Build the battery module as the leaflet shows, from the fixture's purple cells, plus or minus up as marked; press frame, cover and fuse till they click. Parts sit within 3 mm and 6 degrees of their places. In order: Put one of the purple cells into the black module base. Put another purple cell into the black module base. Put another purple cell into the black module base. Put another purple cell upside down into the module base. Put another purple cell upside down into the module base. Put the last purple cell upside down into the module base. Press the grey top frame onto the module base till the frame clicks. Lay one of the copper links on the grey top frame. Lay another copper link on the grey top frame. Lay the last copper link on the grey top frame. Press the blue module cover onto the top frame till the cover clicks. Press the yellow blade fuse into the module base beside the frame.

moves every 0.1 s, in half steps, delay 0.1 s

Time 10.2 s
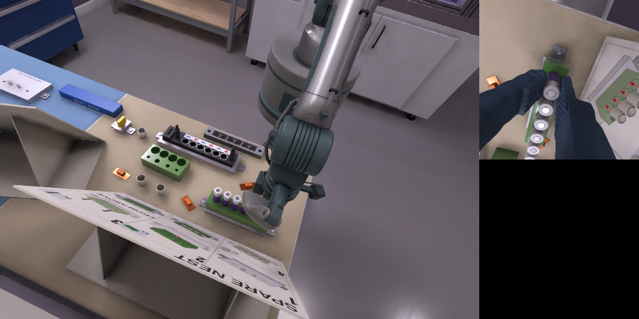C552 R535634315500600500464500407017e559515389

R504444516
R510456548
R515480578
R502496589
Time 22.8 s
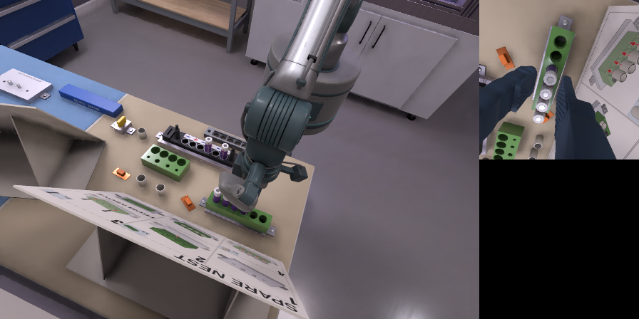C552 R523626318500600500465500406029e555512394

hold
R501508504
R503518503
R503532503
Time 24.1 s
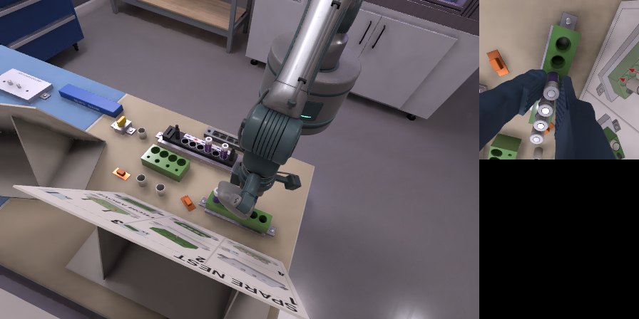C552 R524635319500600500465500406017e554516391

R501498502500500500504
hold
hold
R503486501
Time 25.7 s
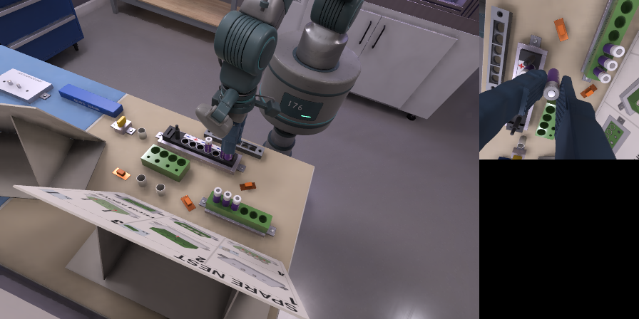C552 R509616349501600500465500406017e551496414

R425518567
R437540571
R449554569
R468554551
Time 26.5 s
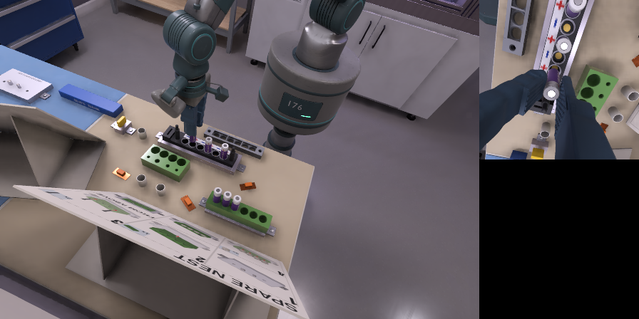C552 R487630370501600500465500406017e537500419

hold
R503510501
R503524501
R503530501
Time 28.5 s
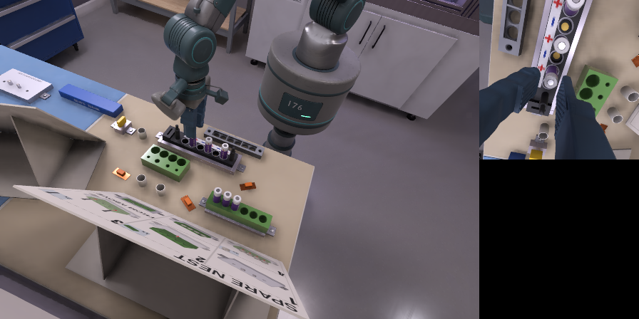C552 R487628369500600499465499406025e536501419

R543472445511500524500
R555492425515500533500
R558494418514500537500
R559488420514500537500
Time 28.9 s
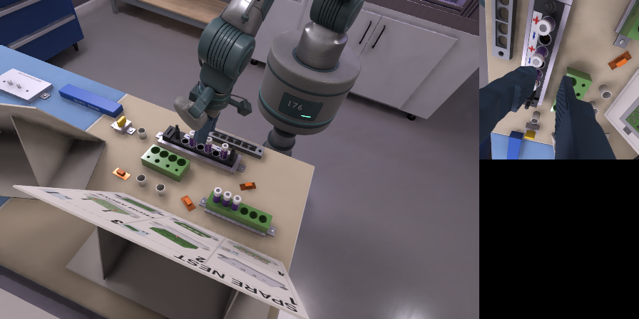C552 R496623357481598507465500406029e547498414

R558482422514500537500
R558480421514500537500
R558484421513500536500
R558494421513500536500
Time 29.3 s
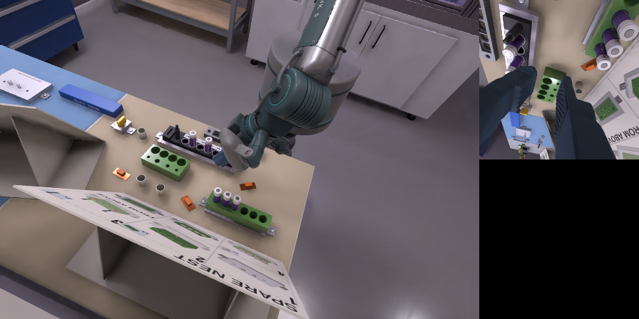C552 R508620339456588517465501406029e560503401

R557504424514500538500
R555518424514500538500
R551528430512500534500
R534536454509500524500
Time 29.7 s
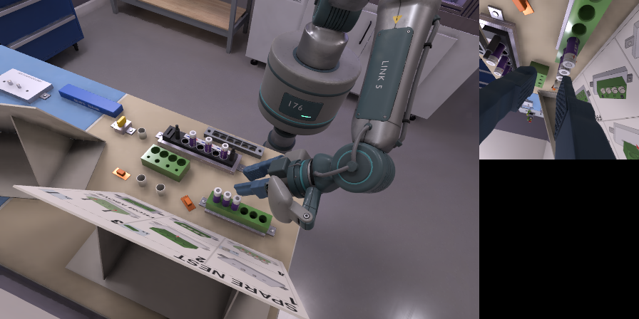C552 R520622323434571525464500407029e572517385

R516536479505500513500
R501522497
hold
hold
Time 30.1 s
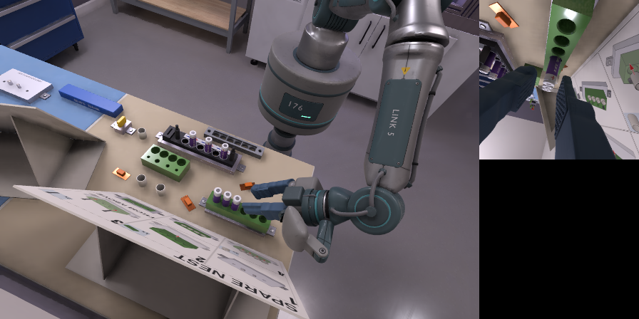C552 R524628318428564528464500407029e577529377

hold
hold
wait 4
R494506506
R486514509
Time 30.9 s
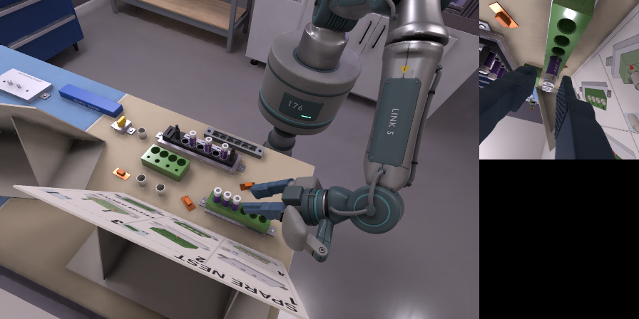C552 R524628318429565527464500407029e577529377

R477526512
R476534515498498501500
R479528514
R488514509500500500483
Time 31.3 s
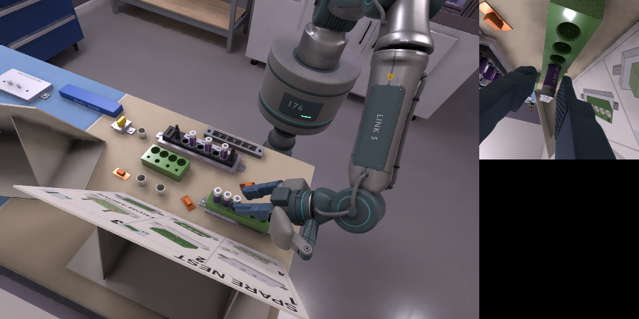C552 R519635320428564526465500406029e574532376

R496504506500500500500
hold
R501496504
hold
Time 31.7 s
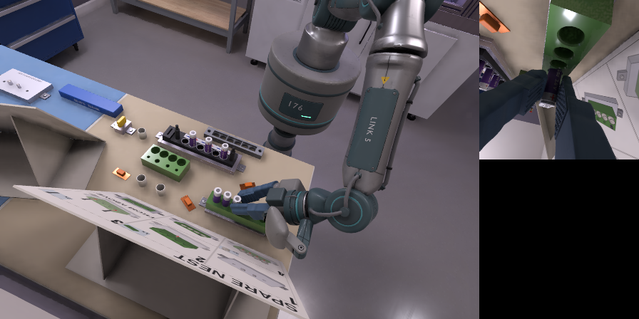C552 R518636321428564527465500406017e573532376

hold
R501498502500500500494
hold
hold
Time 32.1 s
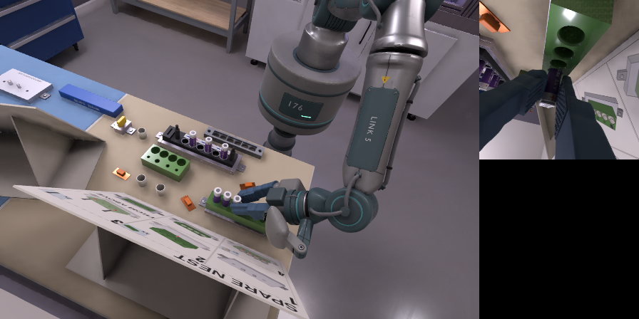C552 R518636321428564527465500406016e574532376

hold
R501484504
R501472504
R501454504499500498500
R503446501498500494500
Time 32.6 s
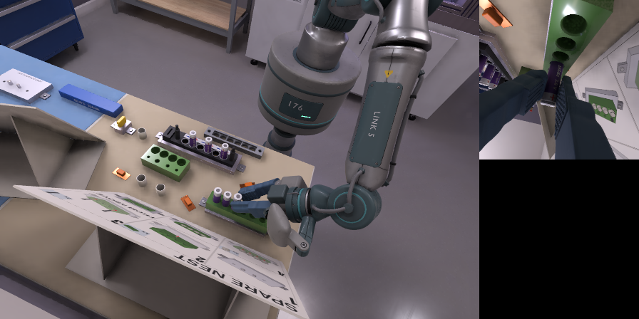C552 R518632321428564526465499406017e574530377

R506452500494500485500
R510468498491502476500
R512482498488502468500
R512486498486500464500
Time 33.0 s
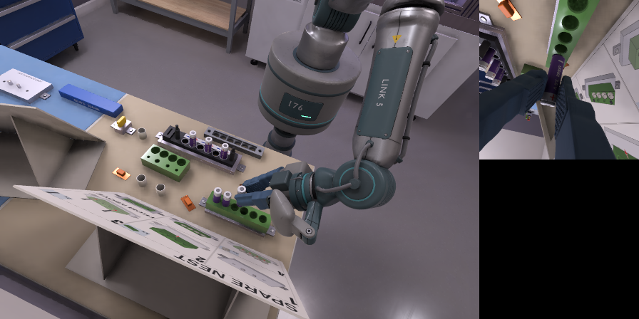C552 R520624320437574523465499406016e573522382

R514490497486500465500
R516492496487500464500
R517498494486500463500
R517500494486500463500
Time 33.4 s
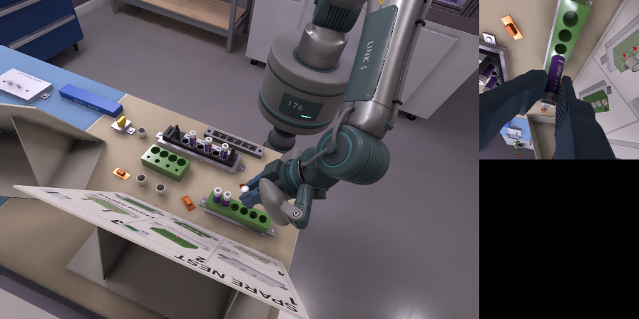C552 R523623319458590515465500406016e568515387

R519504495486500463500
R519506495484500463500
R518508497485500465500
R518510497486500465500
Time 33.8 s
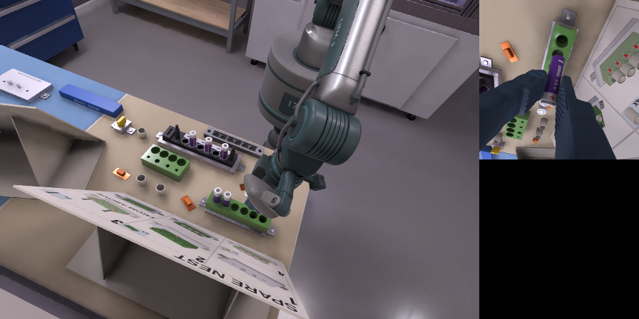C552 R527624317486599504465499406016e561511392

R519510495486500463500
R518510495486500463500
R516510496486500463500
R515512499486500463500
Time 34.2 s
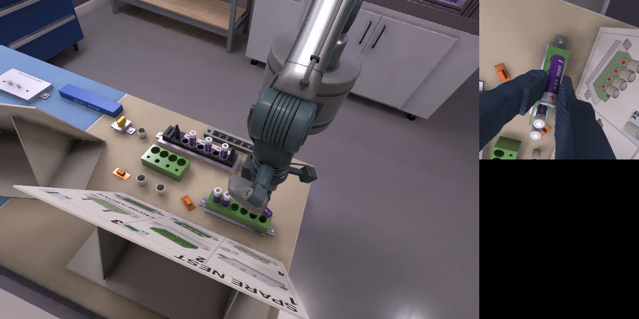C552 R530627316509599496465499406016e556512394

R513512499486500463500
R513512499486500463500
R515512499486500463500
R515512499486500465500
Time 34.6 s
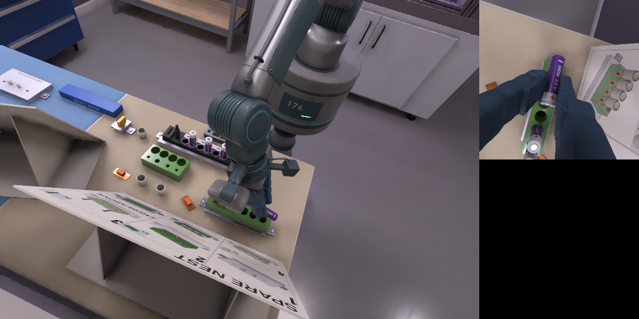C552 R533630315535593486465499406016e548515394

R514510497486500465500
R512510498486500465500
R511514500490500474500
R507516502494500485500
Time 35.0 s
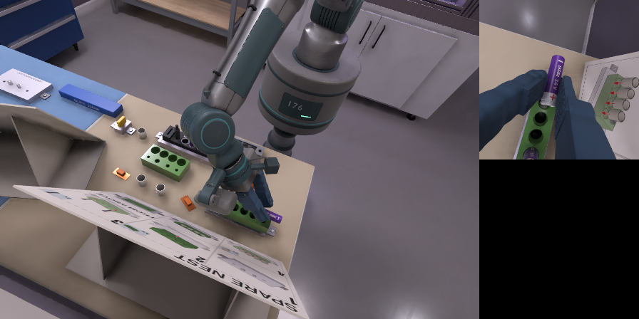C552 R535632314557579478465500406016e539523394

R505510502
hold
hold
R503496501
hold
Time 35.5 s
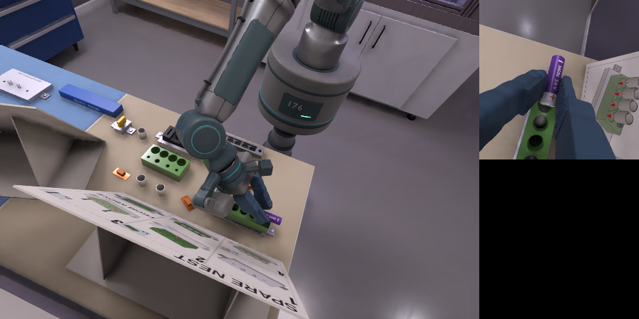C552 R535635314560576477465500406016e537526393

hold
R505498502
R507496502
R504496500
hold
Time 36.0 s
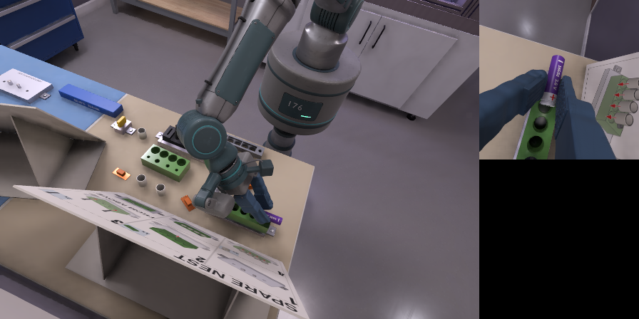C552 R536634314560576477465500406016e537526393

hold
hold
R503500503
R503504503500502500500
R503508503
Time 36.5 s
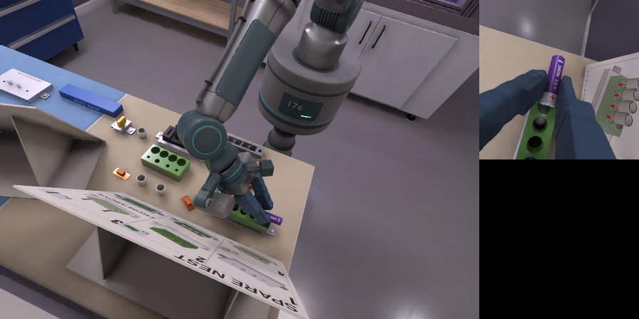C552 R536635314560577477465500406016e537526393

R503510501500502500500
R503510501
R503506501
R503502503
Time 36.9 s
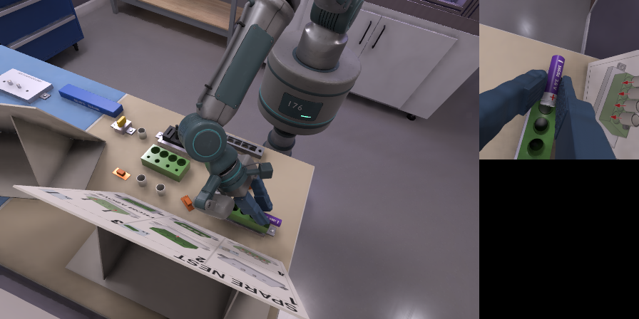C552 R536637314560576477464500407016e537528392

R503500503500500500510
R503500503500500500507
hold
hold
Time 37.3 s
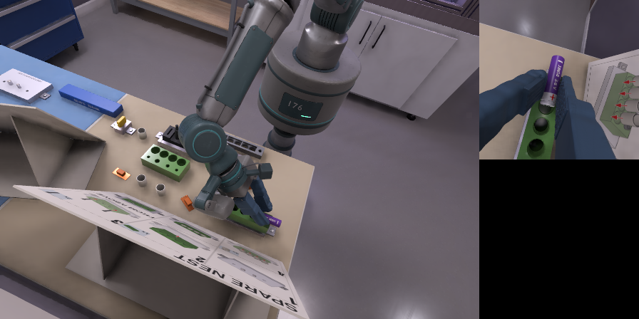C552 R536637314560576476463500407024e537528392

hold
R503498501502500506500
R503496501506500515507
R504494500510500524500
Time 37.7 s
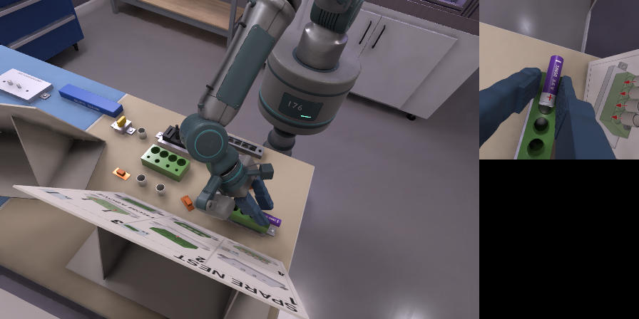C552 R536638314558578477463500407024e537527392

R506492500513500532500
R510492498514500535500
R514494497515500537500
R514496497515500537500
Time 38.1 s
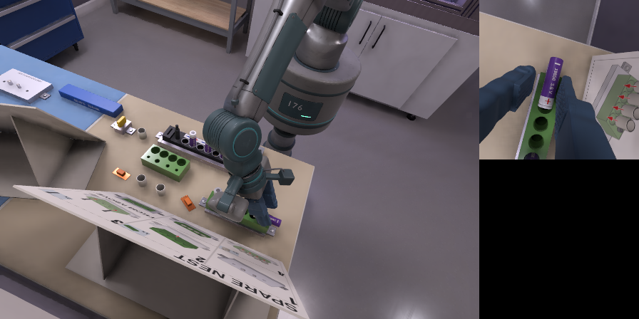C552 R537637314539591485463500407031e545521392

R514496497515498537500
R514496497515498537500
R514498497515500537500
R514498499515500537500
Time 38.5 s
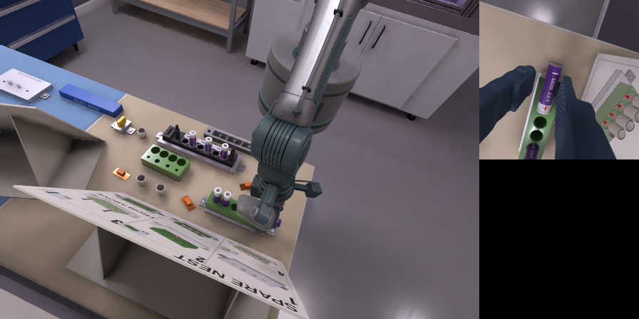C552 R540637313513599495464500407031e556517389

R514496499515500537500
R514496497515500537500
R512498497515500537500
R513500499515498537500
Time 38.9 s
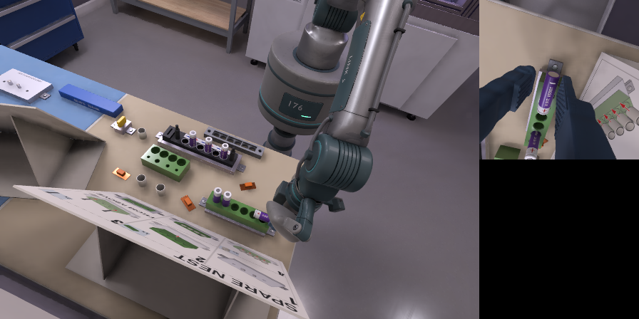C552 R543637312483598506464500407031e569518384

R513498499515498537500
R512498498514500537500
R512498498514500537500
R513498499514500536500
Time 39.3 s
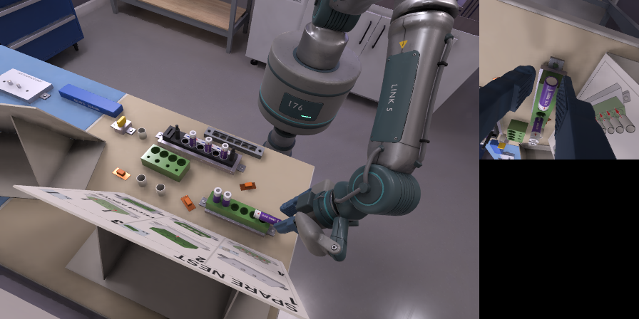C552 R545636311461591515465500406031e576523380

R513498499513500534500
R508496499511500528500
R504498500507500519500
R501496502504500509500
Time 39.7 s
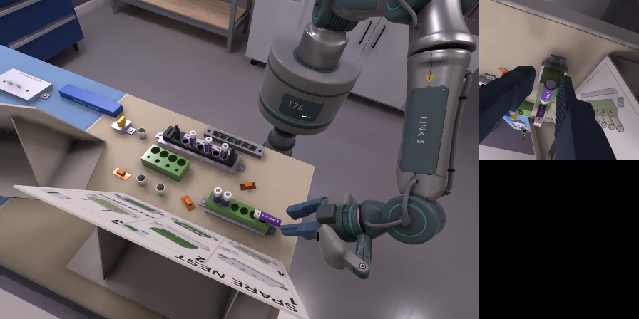C552 R547636310442578522465500406031e584531375

R499496503
hold
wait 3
R498498505
R496500506
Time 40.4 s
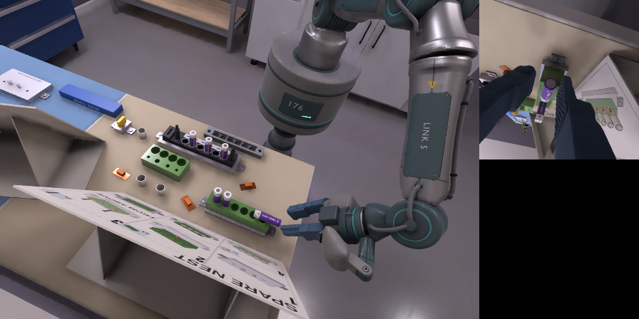C552 R547636310440577522465500406031e586533374

hold
hold
hold
R493504503
R485512506
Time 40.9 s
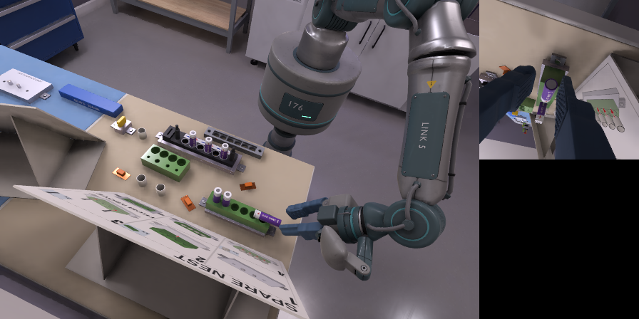C552 R547637310440577522465500406031e585533374

R480518510
R481520511
R486514507500498500500
R491508505500498500482
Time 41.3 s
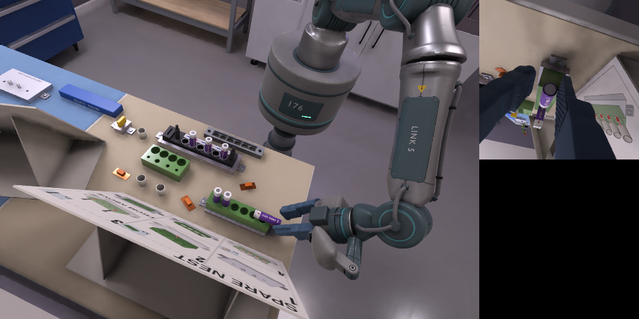C552 R544640311440577522465500406031e584534374

R496500506
R498498507
hold
R501498502
